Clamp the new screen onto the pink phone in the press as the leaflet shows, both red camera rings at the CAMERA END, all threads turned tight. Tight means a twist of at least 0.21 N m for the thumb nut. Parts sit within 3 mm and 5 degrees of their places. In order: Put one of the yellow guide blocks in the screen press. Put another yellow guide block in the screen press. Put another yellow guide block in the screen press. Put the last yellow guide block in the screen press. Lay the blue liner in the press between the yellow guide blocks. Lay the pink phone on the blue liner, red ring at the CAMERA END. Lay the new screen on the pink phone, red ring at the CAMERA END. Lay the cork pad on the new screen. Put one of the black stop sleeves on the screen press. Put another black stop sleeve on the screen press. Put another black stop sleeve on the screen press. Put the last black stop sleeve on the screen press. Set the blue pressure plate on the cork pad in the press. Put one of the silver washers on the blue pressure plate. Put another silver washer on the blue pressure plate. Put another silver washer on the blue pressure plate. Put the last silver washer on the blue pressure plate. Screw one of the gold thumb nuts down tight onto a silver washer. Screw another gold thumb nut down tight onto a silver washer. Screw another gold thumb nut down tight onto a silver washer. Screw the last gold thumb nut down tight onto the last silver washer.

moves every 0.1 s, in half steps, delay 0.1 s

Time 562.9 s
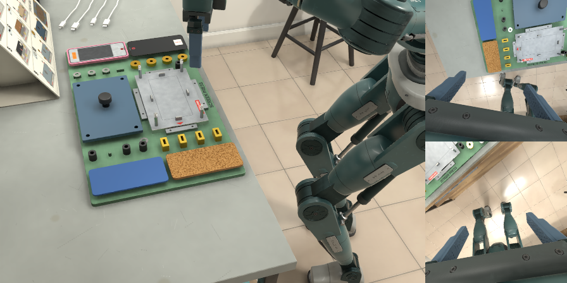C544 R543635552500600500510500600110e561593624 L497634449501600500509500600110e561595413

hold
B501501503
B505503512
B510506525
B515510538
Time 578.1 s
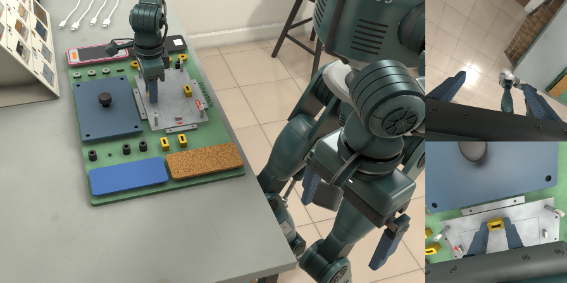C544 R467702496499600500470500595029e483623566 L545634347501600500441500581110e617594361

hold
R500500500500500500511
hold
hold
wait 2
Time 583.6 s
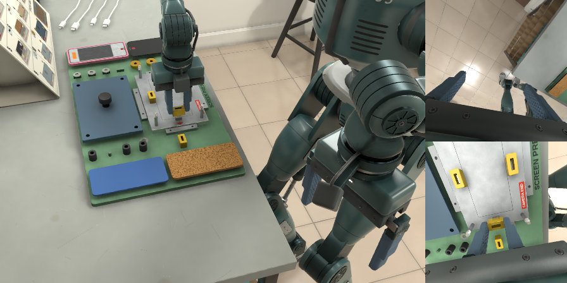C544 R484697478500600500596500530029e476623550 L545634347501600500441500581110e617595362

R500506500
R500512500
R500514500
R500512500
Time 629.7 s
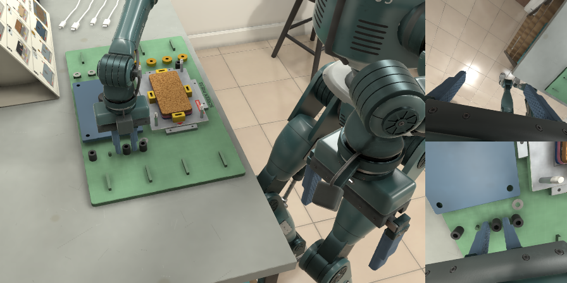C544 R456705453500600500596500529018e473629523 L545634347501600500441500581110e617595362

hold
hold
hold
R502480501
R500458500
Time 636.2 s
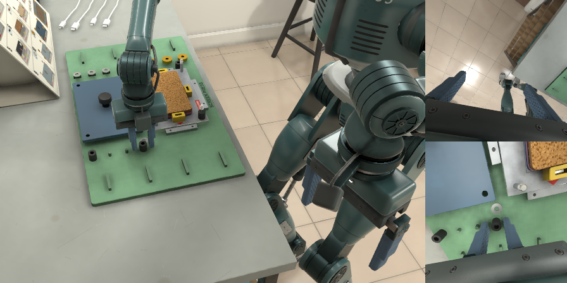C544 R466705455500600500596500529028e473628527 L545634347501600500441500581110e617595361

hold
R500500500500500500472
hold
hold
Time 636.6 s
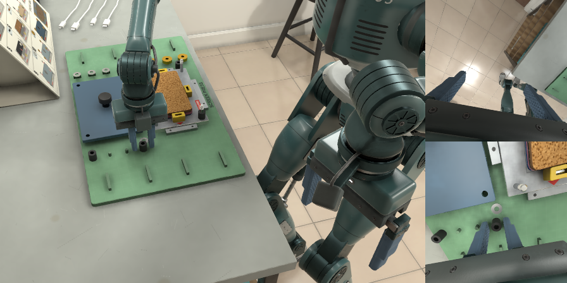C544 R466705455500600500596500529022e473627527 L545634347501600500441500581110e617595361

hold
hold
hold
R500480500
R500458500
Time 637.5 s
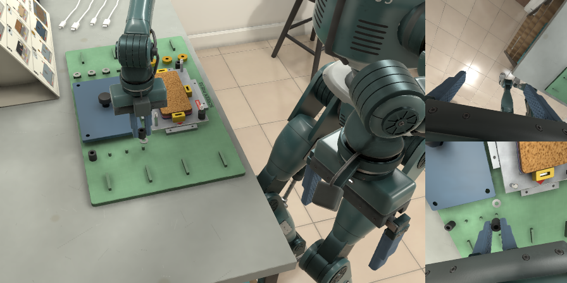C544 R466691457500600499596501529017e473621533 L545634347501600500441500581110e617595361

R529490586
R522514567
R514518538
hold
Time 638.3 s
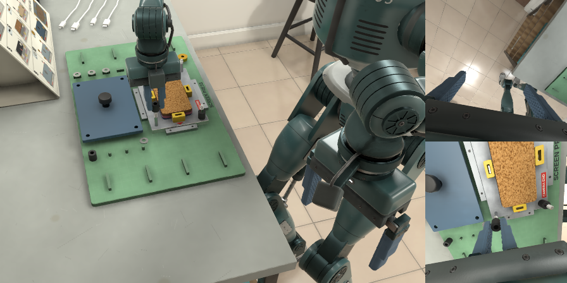C544 R472690473500600500596500529017e475621547 L545634347501600500441500581110e617595361

R500506500
R500512500
R498514499
R498512499
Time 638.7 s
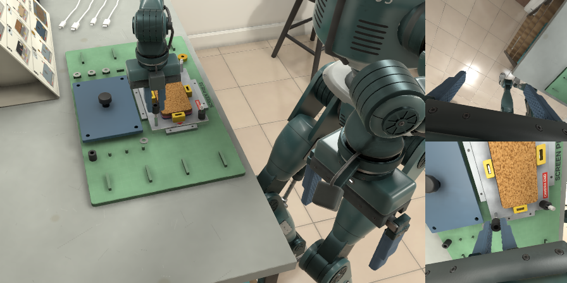C544 R472692473500600500596500529017e475621546 L545634347501600500441500581110e617595361

R500520500
R500530500
R500534500
R500532500
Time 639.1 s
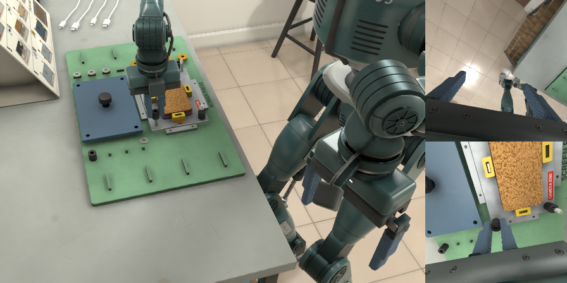C544 R471697473500600500596500529017e475624545 L545634347501600500441500581110e617595361

R500528500
R500522500
R500514500
hold
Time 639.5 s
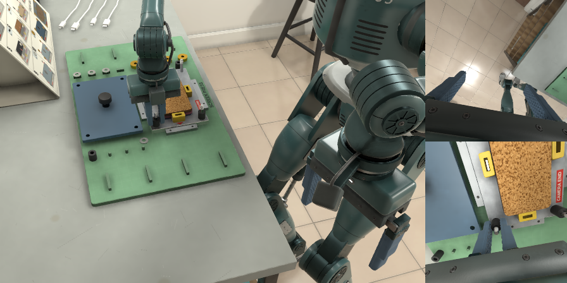C544 R472702473500600500596500529017e475626545 L545634347501600500441500581110e617595361

hold
R500502500500500500511
hold
hold
hold
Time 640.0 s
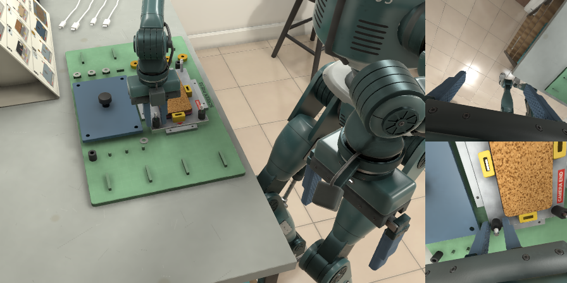C544 R471702473500600500596500529028e475626545 L545634347501600500441500581110e617595361

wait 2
R500492500
R500462500
R495432496e499466504
R470434476
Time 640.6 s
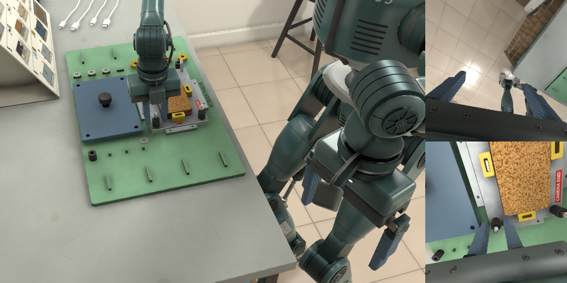C544 R472699473500600500596500529028e475625545 L545634347501600500441500581110e617595361

R441454453
R423478437
R416492433
R415500435
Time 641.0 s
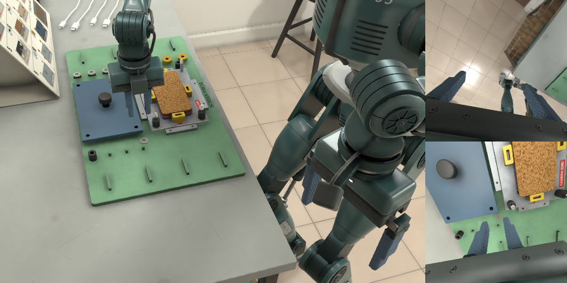C544 R461689464500600500596500529028e473620538 L545634347501600500441500581110e617595362

R415504435
R419516436
R431532446
R458548467
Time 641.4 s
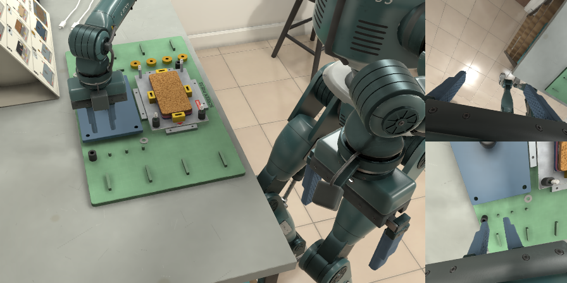C544 R442691450501600500596499529028e474625515 L545634347501600500441500581110e617595362

R484552489
R496536499
hold
R500502500
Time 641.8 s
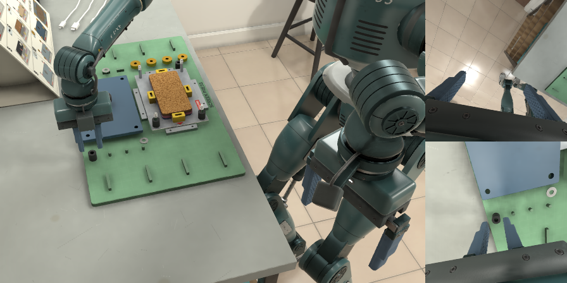C544 R438699447501600500596499529028e475628511 L545634347501600500441500581110e617595362

hold
R499502502
R500510500
R502520501
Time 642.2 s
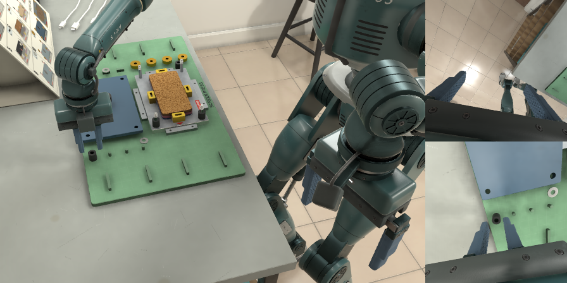C544 R439699447500600500596500529028e475628511 L545634347501600500441500581110e617595362

R502530501
R500530500
R500520500
hold
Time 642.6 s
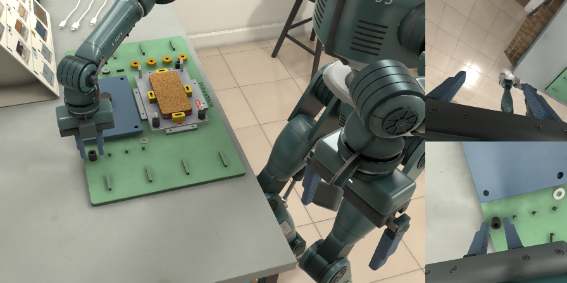C544 R439705447500600500596500529028e475632510 L545634347501600500441500581110e617595362

hold
hold
R500498500500500500472
hold
R500500500
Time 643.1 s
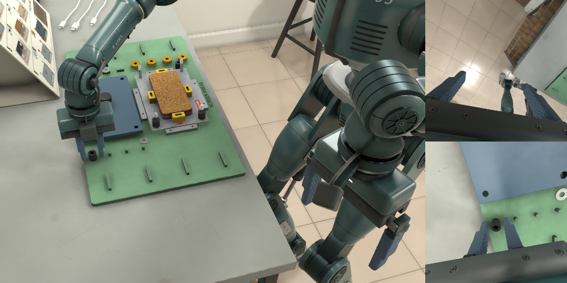C544 R439705447500600500596500529027e475632510 L545634347501600500441500581110e617595362

hold
hold
hold
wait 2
R500480500
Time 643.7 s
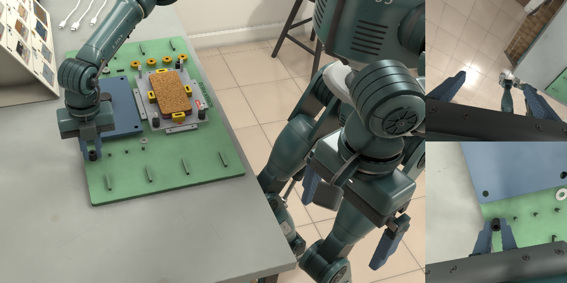C544 R439705447500600500596500529017e475632510 L545634347501600500441500581110e617595362

R500458500
R498434499
R502424507
R509434538e488458553
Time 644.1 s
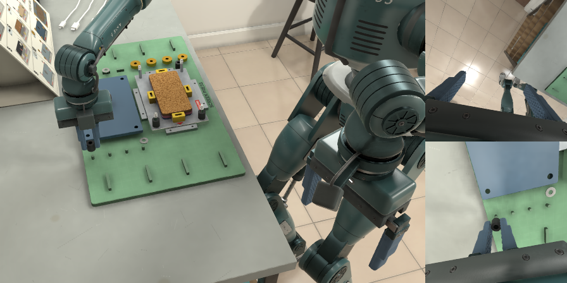C544 R439695447500600500596500529017e474628512 L545634347501600500441500581110e617595362

R519456575e488464590
R526478602
R528492609
R530500609
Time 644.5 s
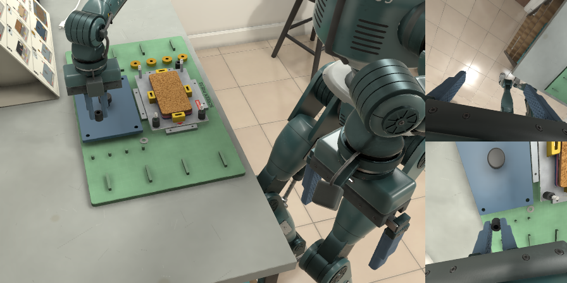C544 R443687463499600499596501529017e472620528 L545634347501600500441500581110e617594361

R530500609
R530502609
R528502610
R528502610
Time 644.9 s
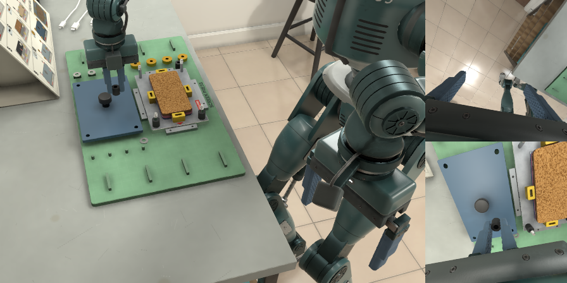C544 R449687486499600499596501529017e476620552 L545634347501600500441500581110e617595361

R529502607
R529502607
R527506604
R524514582
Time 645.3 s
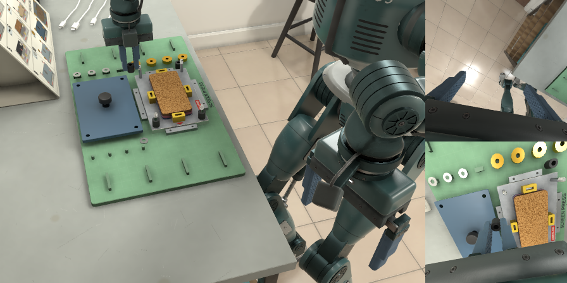C544 R455687508499600500596501529017e487621573 L545634347501600500441500581110e617595361

R514522556
R507516527
R502506509
hold
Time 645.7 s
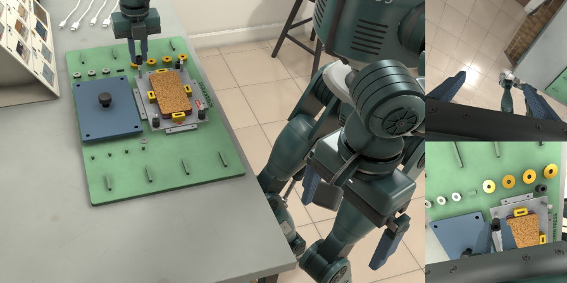C544 R457690519500600500596500529017e495622582 L545634347501600500441500581110e617595361

hold
R500506500
R500510500
R499512502
R500512500
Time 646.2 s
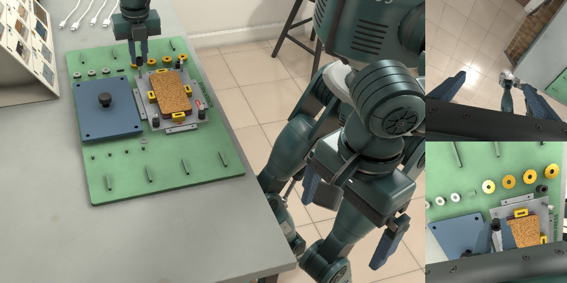C544 R457691519500600500596500529017e495622582 L545634347501600500441500581110e617595361

R500520500
R500530500
R500534500
R500532500
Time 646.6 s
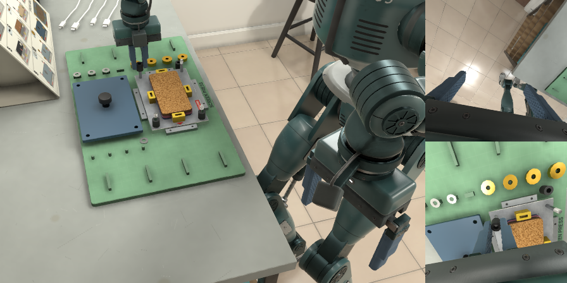C544 R457696519500600500596500529017e495622582 L545634347501600500441500581110e617595361

R500528500
R500524500
hold
R500504500
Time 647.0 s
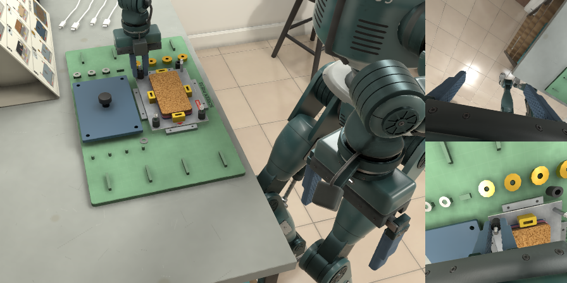C544 R457702519500600500596500529017e494623581 L545634347501600500441500581110e617595361

hold
hold
R501500502500500500511
hold
R500500500
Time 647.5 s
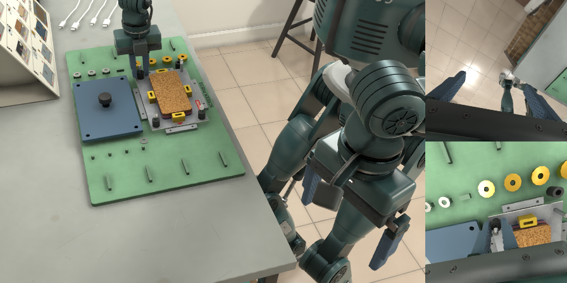C544 R457702519499600500596501529028e494623581 L545634347501600500441500581110e617595361

hold
hold
hold
R500482500
R500446500
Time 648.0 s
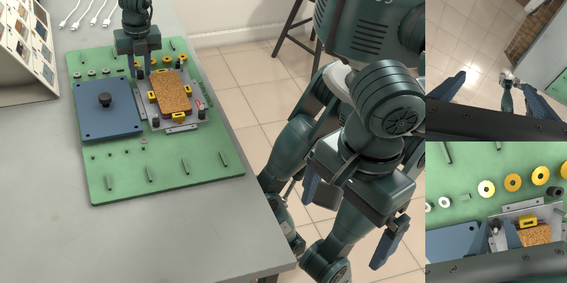C544 R457701519500600500596500529028e494623581 L545634347501600500441500581110e617595361

R516430509
R545442530
R569466548
R582486556e579502557
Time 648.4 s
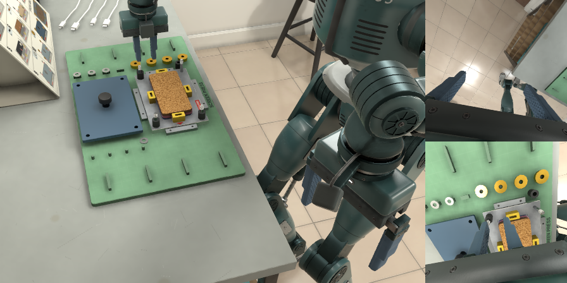C544 R465689524499600500596501529028e503622589 L545634347501600500441500581110e617595361

R582508554e581506551
R575526549e577508544 Le500500500
R554540535
R526548516
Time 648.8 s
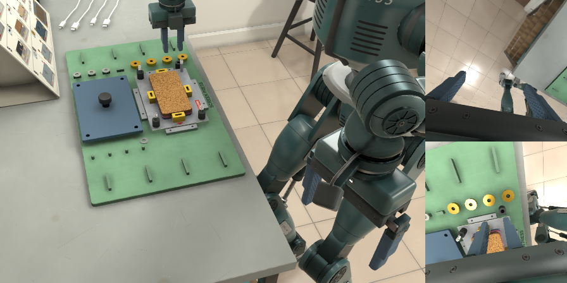C544 R480693534499600500596501529028e518623598 L545634347501600500441500581110e617595362

R507542504
R500522500
hold
hold
